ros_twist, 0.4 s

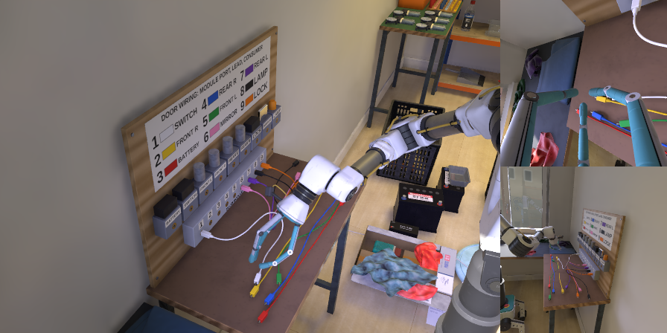R 557 65 114, 39 59 -71, -39 -59 -71, 23, tips 0 -18 199, 16 9 199, -16 9 199. Base. Camera 269 869 1025, 29 -76 -58, -93 -36 0

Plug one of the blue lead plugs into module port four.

twist: {linear: {x: -0.046, y: 0.028, z: -0.068}, angular: {x: -0.01, y: 0.02, z: 0.51}}
gripper: {position: 0.024}
thumb: {thumb_x: 0.000, thumb_y: 0.000, thumb_z: 0.000}
index: {index_x: 0.000, index_y: 0.000, index_z: 0.000}
middle: {middle_x: 0.000, middle_y: 0.000, middle_z: 0.000}
cmd_vel: {linear: {x: 0.000, y: 0.000}, angular: {z: 0.000}}
